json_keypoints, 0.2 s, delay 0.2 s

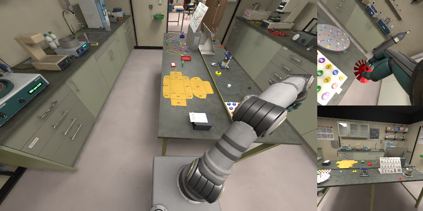R 356 -482 254, 0 -5 -100, 0 -100 5, 18, tips 13 23 104, 18 54 106, 3 53 105. Base. Head 0 50. Camera 16 160 688, 64 0 -77, 0 -100 0
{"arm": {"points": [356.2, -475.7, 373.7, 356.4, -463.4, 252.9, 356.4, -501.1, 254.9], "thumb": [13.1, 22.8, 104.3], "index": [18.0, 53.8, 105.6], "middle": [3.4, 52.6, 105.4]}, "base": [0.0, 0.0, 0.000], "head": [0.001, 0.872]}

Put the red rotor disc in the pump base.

{"arm": {"points": [356.3, -476.7, 373.4, 356.4, -471.7, 253.0, 356.4, -494.3, 254.1], "thumb": [13.7, 27.3, 103.4], "index": [17.6, 49.6, 104.7], "middle": [3.4, 52.2, 105.3]}, "base": [0.0, -62.9, 0.002]}
